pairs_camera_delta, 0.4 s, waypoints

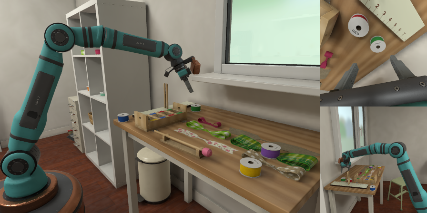R 169 -99 1195, 45 86 22, 2 -26 97, 78. Base. Camera 354, -4 -97 -26

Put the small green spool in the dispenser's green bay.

position x=+37 y=+46 z=+32 rotation rx=-0.3 ry=+12.9 rz=-4.7 | base forward=+0 left=+0 turn_left=+0.0
